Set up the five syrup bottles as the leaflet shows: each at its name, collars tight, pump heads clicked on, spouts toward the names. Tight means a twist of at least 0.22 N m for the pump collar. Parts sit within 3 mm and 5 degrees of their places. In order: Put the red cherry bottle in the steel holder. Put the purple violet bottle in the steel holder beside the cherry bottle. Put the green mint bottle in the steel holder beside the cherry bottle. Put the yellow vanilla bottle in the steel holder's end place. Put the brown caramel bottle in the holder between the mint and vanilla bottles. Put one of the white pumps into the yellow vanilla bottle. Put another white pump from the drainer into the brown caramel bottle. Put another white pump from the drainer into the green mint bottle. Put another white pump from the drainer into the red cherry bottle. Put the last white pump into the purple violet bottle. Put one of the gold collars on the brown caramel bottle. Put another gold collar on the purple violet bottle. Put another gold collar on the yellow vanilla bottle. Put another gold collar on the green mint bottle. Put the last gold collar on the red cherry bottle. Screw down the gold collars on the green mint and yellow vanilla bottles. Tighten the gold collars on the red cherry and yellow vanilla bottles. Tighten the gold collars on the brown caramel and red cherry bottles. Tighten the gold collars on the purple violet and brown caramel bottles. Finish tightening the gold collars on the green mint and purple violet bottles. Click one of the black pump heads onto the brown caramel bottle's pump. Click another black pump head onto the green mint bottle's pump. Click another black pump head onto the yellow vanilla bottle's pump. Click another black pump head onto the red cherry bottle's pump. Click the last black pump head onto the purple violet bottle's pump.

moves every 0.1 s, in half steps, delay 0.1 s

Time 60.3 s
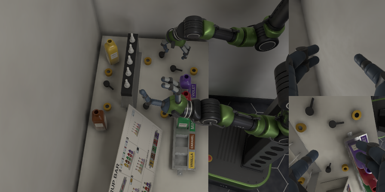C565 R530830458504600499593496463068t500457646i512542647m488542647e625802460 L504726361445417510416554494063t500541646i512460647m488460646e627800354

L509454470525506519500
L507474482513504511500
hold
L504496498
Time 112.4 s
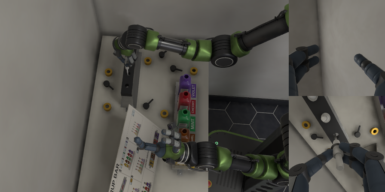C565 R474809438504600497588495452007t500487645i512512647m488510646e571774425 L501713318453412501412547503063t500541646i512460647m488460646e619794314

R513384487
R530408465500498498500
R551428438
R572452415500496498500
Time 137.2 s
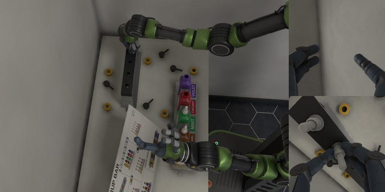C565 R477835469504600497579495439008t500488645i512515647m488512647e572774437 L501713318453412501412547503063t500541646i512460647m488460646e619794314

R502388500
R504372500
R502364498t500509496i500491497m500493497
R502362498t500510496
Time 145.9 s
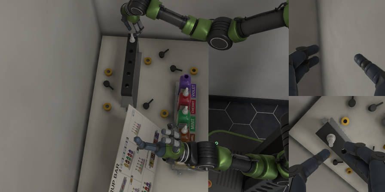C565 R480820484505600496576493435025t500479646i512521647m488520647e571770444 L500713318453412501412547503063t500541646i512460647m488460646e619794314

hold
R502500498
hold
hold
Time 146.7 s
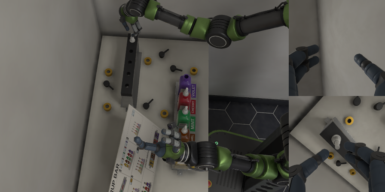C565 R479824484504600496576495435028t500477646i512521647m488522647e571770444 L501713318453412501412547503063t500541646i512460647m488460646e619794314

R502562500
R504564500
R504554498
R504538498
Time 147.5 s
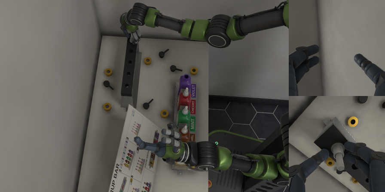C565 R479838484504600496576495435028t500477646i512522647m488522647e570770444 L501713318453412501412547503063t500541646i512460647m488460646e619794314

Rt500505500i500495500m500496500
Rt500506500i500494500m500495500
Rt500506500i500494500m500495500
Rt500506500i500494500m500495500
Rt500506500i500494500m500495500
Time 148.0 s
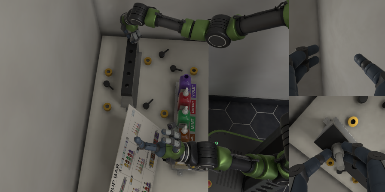C565 R479838484504600496576495435015t500484646i512515647m488517647e570770444 L501713318453412501412547503063t500541646i512460647m488460646e619794314

Rt500506500i500493500m500495500
Rt500501499i500498499m500495500
Rt500500499m500495500
Rm500494500
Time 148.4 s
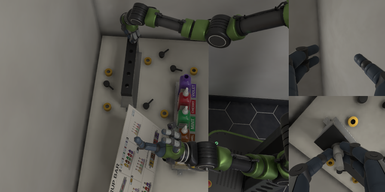C565 R479838484504600496576495435011t500485646i512514647m488512647e570770444 L501713318453412501412547503063t500541646i512460647m488460646e619794314

Rt500505498i500495498m500499499
Rt500509497i500492498m500497498
Rt500511496i500491497m500496497
Rt500509497
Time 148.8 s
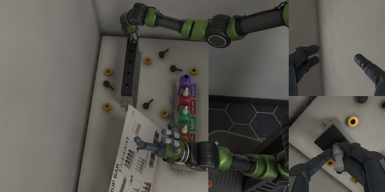C565 R479838484504600496576495435008t500487645i512513647m488511647e570770444 L501713318453412501412547503063t500541646i512460647m488460646e619794314

R502486500m500495498
R502470500
R502442500i500491497
R502416498t500509497m500494498
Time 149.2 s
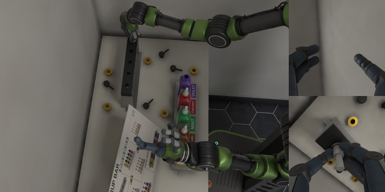C565 R478834484504600496576495435008t500487645i512513647m488511646e571770444 L501713318453412501412547503063t500541646i512460647m488460646e619794314

R502390498
R502374498t500510496i500490496
R502366500i500489496m500493497
R502364500t500511496
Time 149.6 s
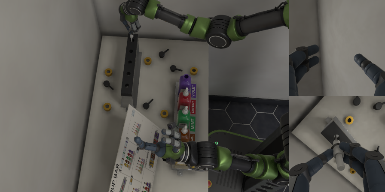C565 R478815484503600497576495435007t500487645i512513647m488511646e570770444 L501713318453412501412547503063t500541646i512460647m488460646e619794314

R504374498
R506384496
R523402483500500500500
R543414470
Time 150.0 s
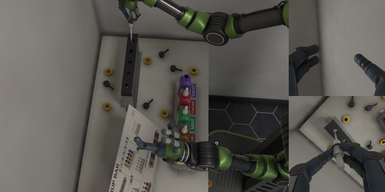C565 R479795484503600497576495435007t500488645i512513647m488511646e567767445 L500713318453412501412547503063t500541646i512460647m488460646e619794314

R570436449502500500500
R589452434502502502500
R602468423
R608478419502502502500
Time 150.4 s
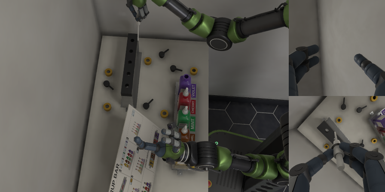C565 R492785474501600498575498434007t500488645i512513647m488511646e574775440 L501713318453412501412547503063t500541646i512460647m488460646e619794314

R610486417
R610490415500498500500
R608492415500494498500
R610494415498490498500
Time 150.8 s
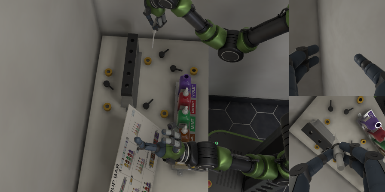C565 R510783460500600499576499435007t500488645i512513647m488511646e586784433 L501713318453412501412547503063t500541646i512460647m488460646e619794314

R608496415498484496500
R608498415498480496500
R606502413498476494500
R602508413496474494500
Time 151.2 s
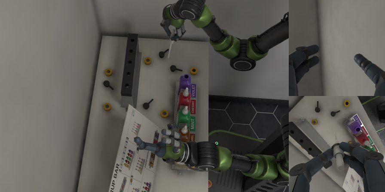C565 R527782446502600499582498443007t500488645i512513647m488511646e598790427 L501713318453412501412547503063t500541646i512460647m488460646e619794314

R590520416496474496500
R573530425498478496500
R548536446498484498500
R529532469498490498500
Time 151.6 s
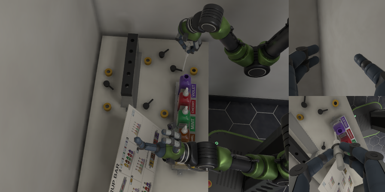C565 R540786433504600498589496454007t500488645i512513647m488511646e611794422 L501713318453412501412547503063t500541646i512460647m488460646e619794314

R513522487
hold
hold
hold
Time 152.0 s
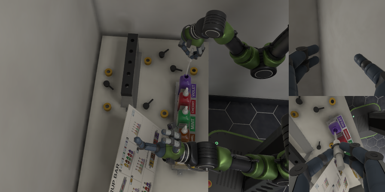C565 R542789432504600498590495456007t500488645i512513647m488511646e615795422 L500713318453412501412547503063t500541646i512460647m488460646e619794314

hold
R508508502
R510520504
R510536506
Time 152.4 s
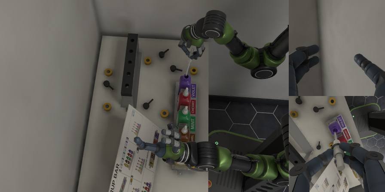C565 R542791432504600497590495456007t500488645i512513647m488511646e616795422 L501713318453412501412547503063t500541646i512460647m488460646e619794314

R506552504
R502572500
R500590498502500498500
R498602496
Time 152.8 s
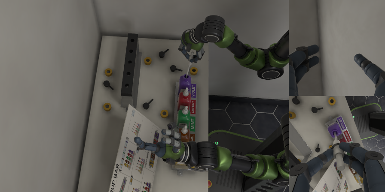C565 R542802432505600498590494456007t500488645i512513647m488511646e625796421 L501713318453412501412547503063t500541646i512460647m488460646e619794314

R498606496504500498500
R498604496502500498500
R498596496
R500580496
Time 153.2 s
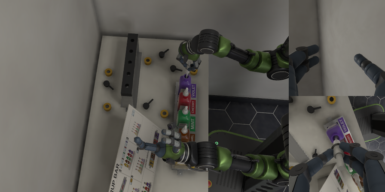C565 R542819432507600499590493456007t500488645i512513647m488511646e633796421 L501713318453412501412547503063t500541646i512460647m488460646e619794314

R502564498
R504554498
R502548500
R502542500
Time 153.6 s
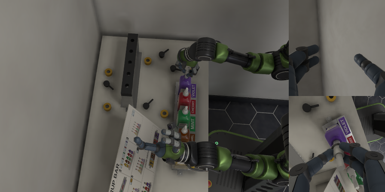C565 R542830431507600499590493456007t500488645i512513647m488511646e637796421 L500713318453412501412547503063t500541646i512460647m488460646e619794314

R502536500502500500500
R502522500
hold
hold
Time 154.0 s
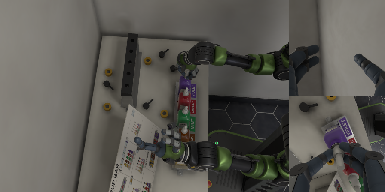C565 R542834432507600500590494456007t500488645i512513647m488511646e638796420 L500713318453412501412547503063t500541646i512460647m488460646e619794314

hold
Rt500508497i500491497m500494498
Rt500503499i500497499m500498499
Rt500499500i500501500m500501500
Rt500498500i500502500m500502500
Rt500497500i500503500m500503500
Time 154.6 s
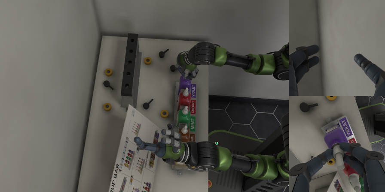C565 R542834432507600500590494456010t500486646i512514648m488512646e638796420 L501713318453412501412547503063t500541646i512460647m488460646e619794314

Rt500496500i500504500m500504500
Rt500493500i500507499m500508500
Ri500505499
Ri500503499
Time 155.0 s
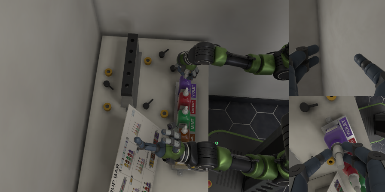C565 R542834432507600500590494456021t500480646i512519647m488518646e638796420 L501713318453412501412547503063t500541646i512460647m488460646e619794314

Rt500499500
hold
R504488500i500499500
R504472500
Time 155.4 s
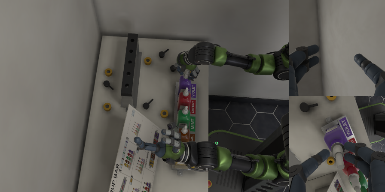C565 R542834432507600500590494456025t500478646i512521646m488521646e638796420 L501713318453412501412547503063t500541646i512460647m488460646e619794314

R502442500
R502420500
R508412506500502502500
R519424515500506502500
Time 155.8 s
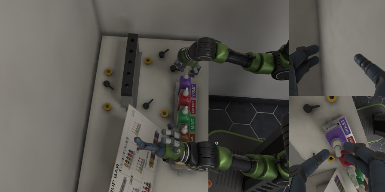C565 R542823432506600500590494456025t500478646i512520646m488521646e635796421 L501713318453412501412547503063t500541646i512460647m488460646e619794314

R533456530500514502500
R542494544502520504500
R547540558502526504500
R545574566504530506500
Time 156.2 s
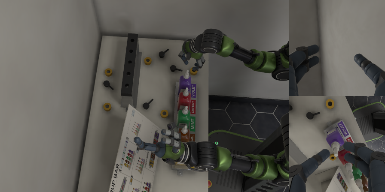C565 R547820438504600500585496447025t500478646i512520646m488521646e640796420 L500713318453412501412547503063t500541646i512460647m488460646e619794314

R539598570504528506500
R531610567504524506500
R527616565502516504500
R523620563498510502500
